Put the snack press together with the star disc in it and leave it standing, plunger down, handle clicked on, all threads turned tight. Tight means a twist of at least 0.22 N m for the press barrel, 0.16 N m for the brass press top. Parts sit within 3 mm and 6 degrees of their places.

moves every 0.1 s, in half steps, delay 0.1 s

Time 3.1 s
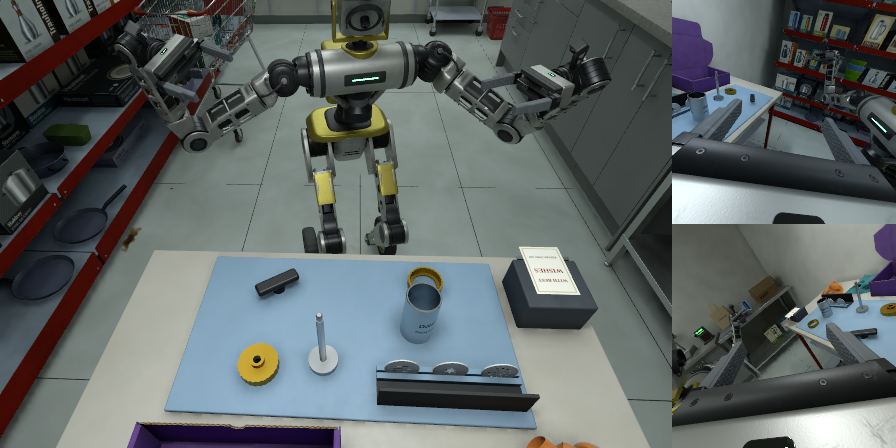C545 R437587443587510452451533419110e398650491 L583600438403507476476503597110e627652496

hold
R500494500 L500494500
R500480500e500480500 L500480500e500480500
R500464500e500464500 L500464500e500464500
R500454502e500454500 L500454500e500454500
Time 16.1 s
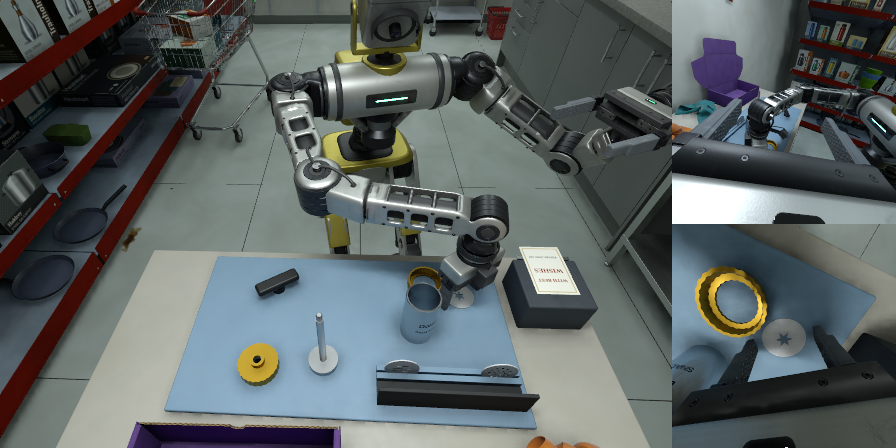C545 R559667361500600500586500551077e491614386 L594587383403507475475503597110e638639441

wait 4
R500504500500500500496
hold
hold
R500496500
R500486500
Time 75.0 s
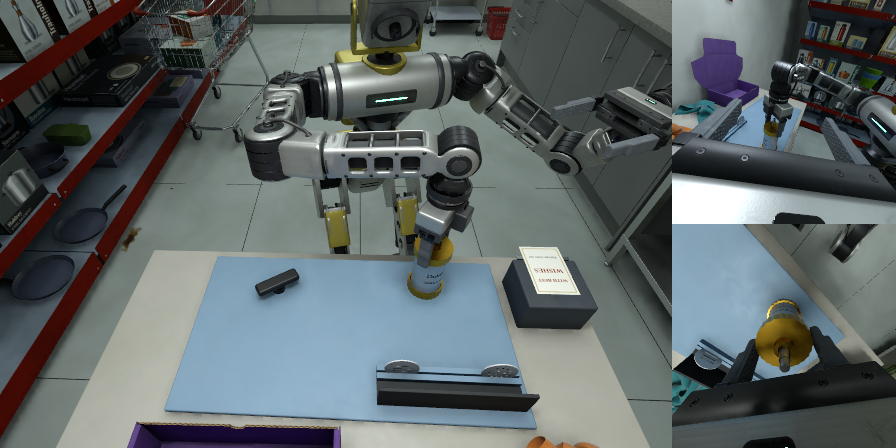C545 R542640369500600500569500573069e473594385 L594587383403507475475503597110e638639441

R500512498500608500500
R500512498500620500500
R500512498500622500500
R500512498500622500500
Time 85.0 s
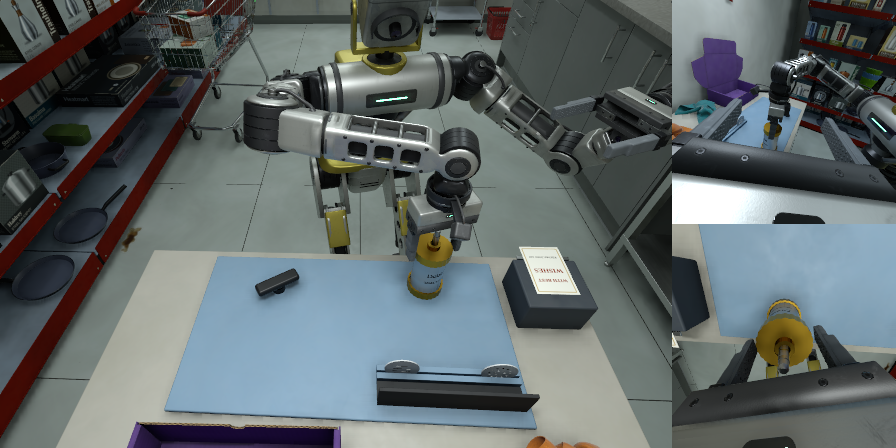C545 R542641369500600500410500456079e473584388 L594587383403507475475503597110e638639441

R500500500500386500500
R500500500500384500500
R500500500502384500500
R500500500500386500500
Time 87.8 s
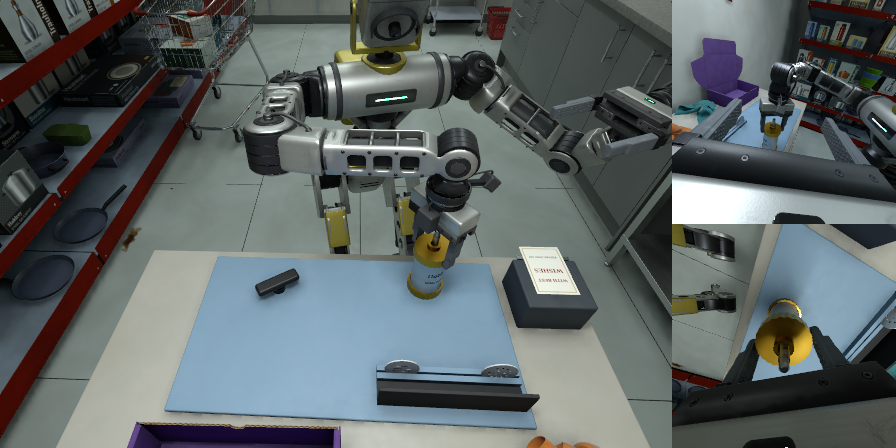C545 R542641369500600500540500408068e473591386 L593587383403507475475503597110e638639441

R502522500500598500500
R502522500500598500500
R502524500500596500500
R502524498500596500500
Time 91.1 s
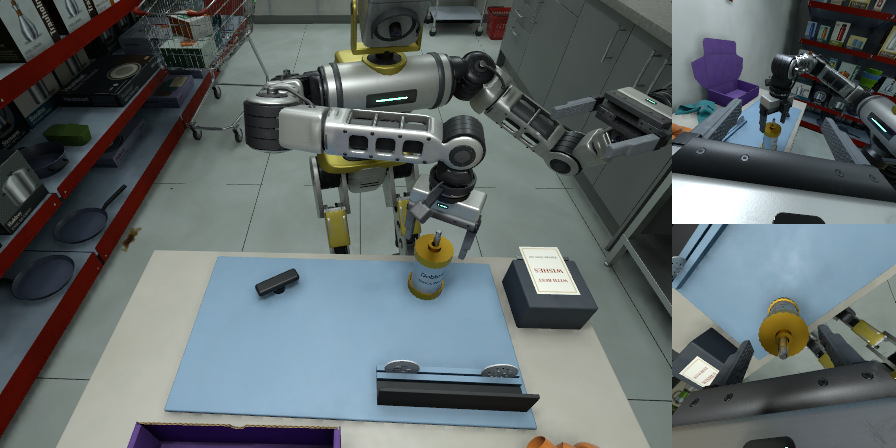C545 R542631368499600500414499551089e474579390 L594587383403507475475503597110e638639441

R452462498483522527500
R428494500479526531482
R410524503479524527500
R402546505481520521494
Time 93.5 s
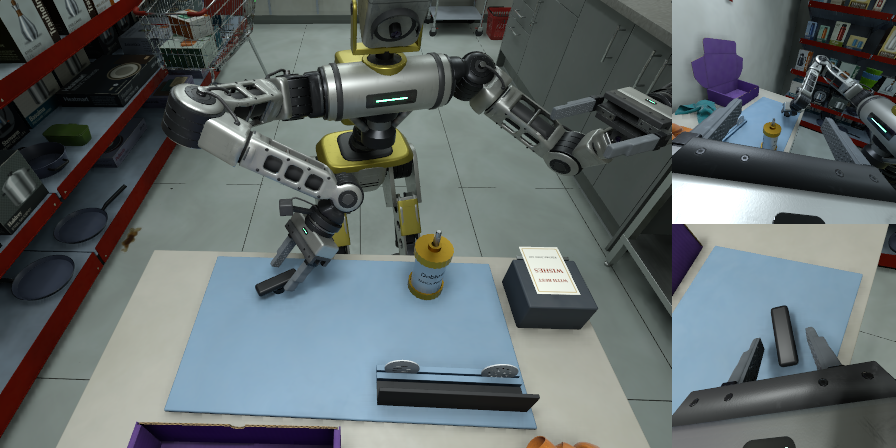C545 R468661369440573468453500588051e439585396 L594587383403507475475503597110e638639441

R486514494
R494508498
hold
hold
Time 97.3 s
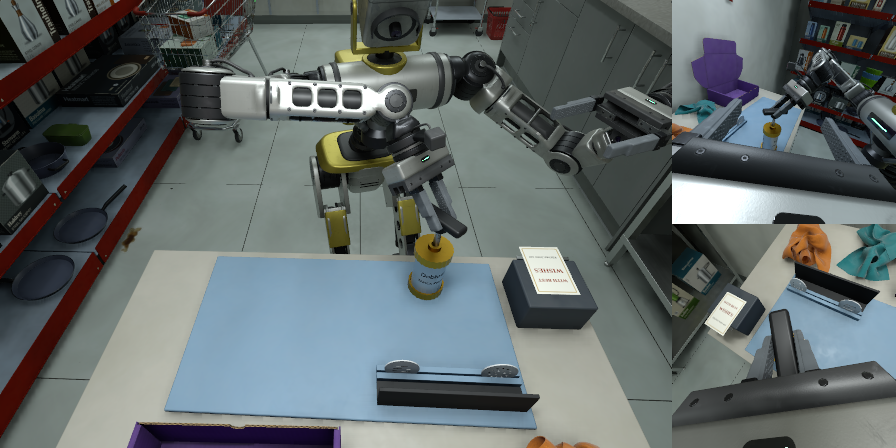C545 R544621367542573446421501439027e449575396 L594587383403507475475503597110e638639441

R498514500
R500514500
R500514500
R500512500
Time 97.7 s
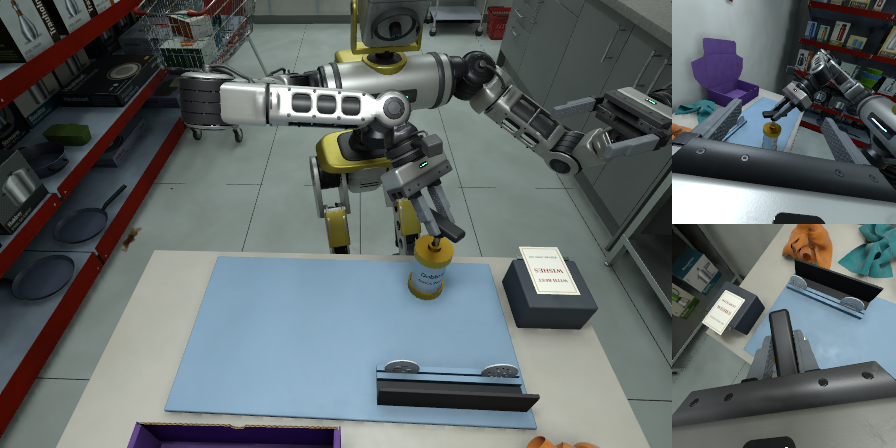C545 R544624367543573446421501439027e448577395 L594587383403507475475503597110e638639441

R500510500
hold
R500502500
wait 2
R500508500
R500516500
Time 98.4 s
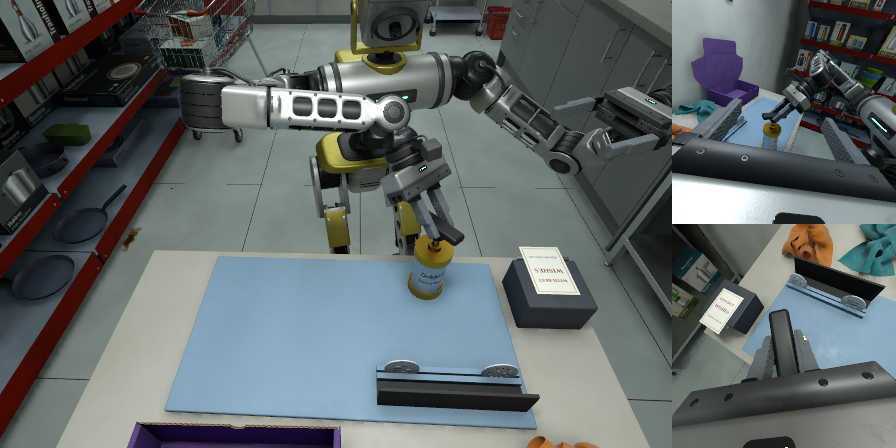C545 R544625367543573446421501439027e449577395 L594587383403507475475503597110e638639441

R500526500
R500534500
R498540500
R500546498
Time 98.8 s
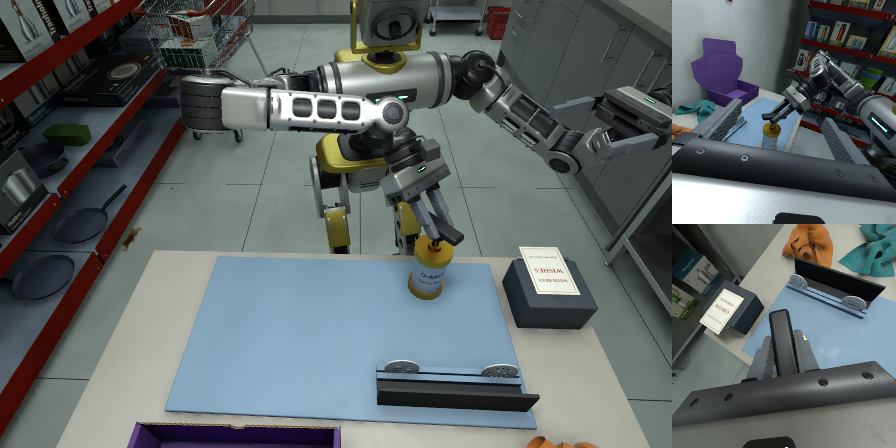C545 R544626367544571445421501439027e448578394 L593587383403507475475503597110e638639441

hold
hold
hold
R498526500e506502498
R498510500508500504524e504492504
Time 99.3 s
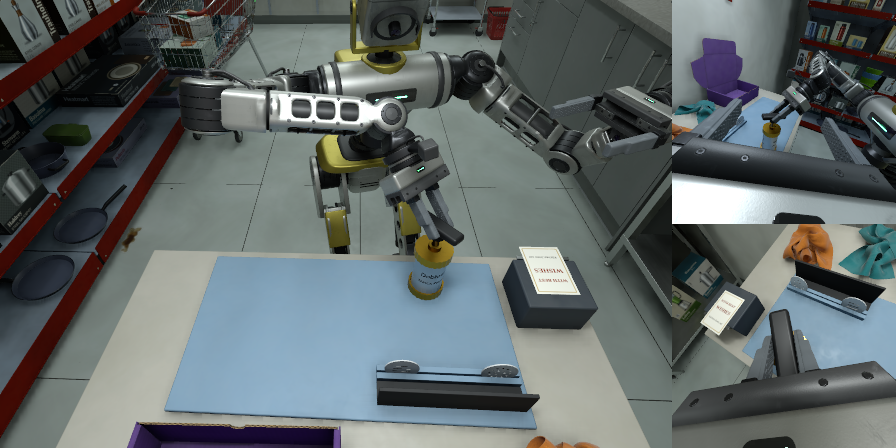C545 R544626367544570444421501439027e448578395 L593587384403507475475503597110e638639441

R500506500
hold
hold
R500498500
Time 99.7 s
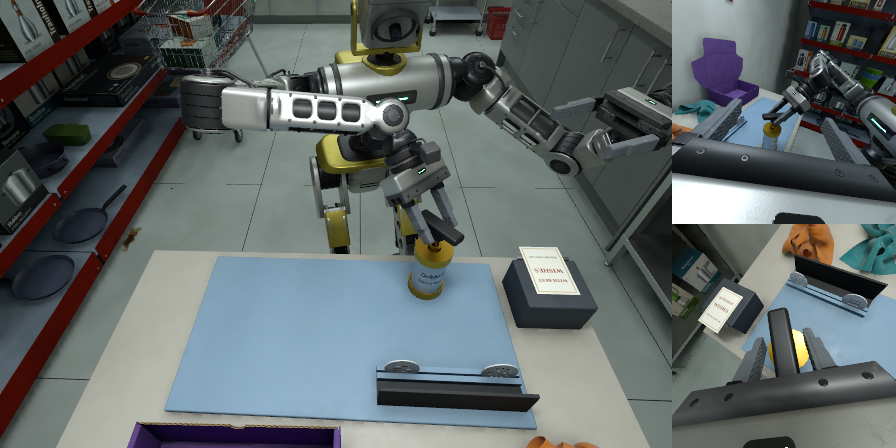C545 R544627367543573446421501438051e448577395 L594587383403507475475503597110e638639441

R496490504
R490480512
R481464521
R475448529500500500512
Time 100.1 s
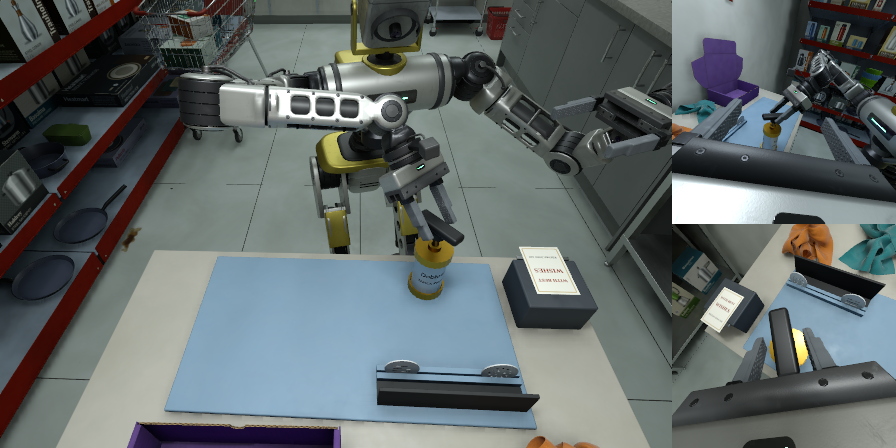C545 R543625368543573446421501438051e447576396 L594587383403507475475503597110e638639441

R471434535
R471426537500502500513
R471424537e471468535
R473426535500500500505e473470535
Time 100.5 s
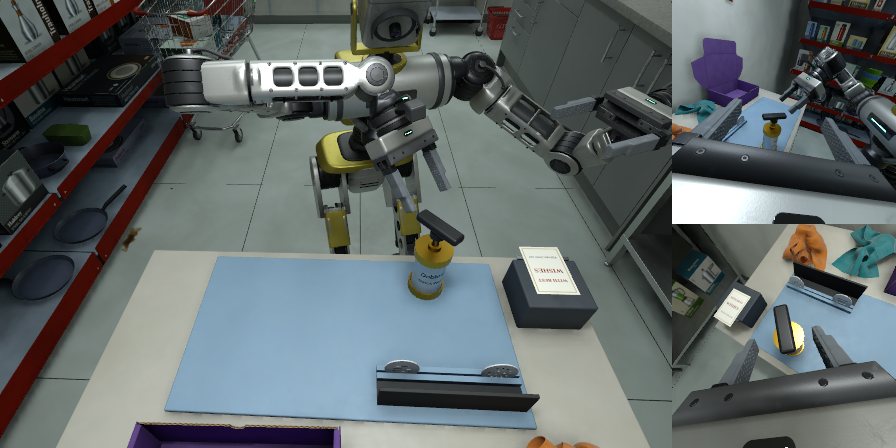C545 R537611375543573446421501439075e441571402 L594587383403507475475503597110e638639441

R477442527
R485462518
R494482506
hold
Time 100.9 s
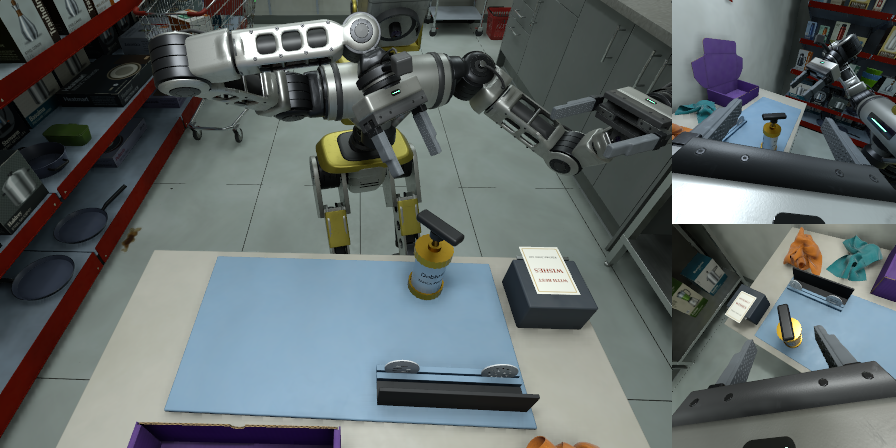C545 R532598381543573446421501439080e437567407 L594587383403507475475503597110e638639441

hold
hold
R500502500
hold
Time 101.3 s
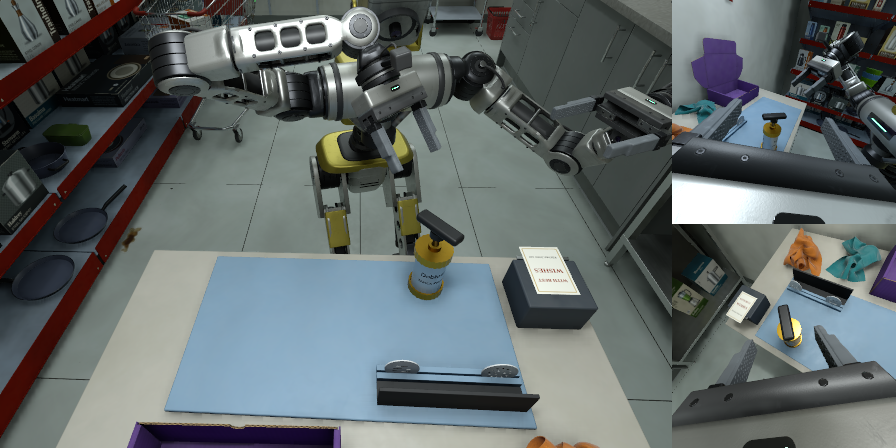C545 R532598381543572446421501439080e437567408 L594587383403507475475503597110e638639441

R500502500
R500502500
hold
hold
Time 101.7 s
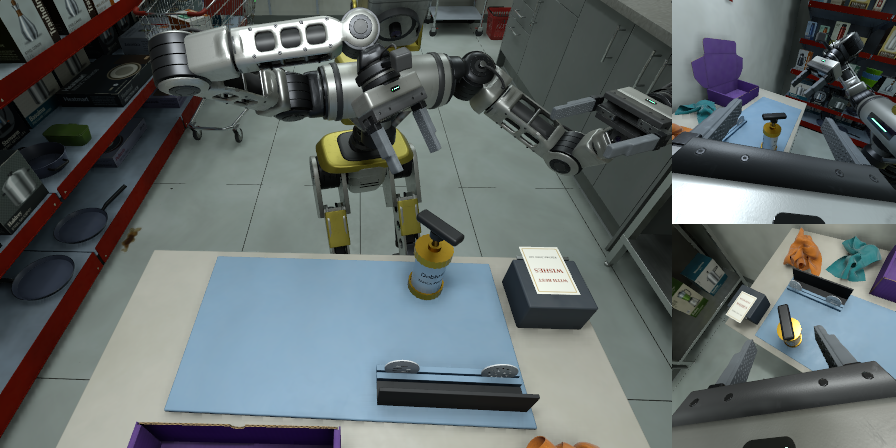C545 R532598382543573446421501439080e437567408 L594587383403507475475503597110e638639441

done
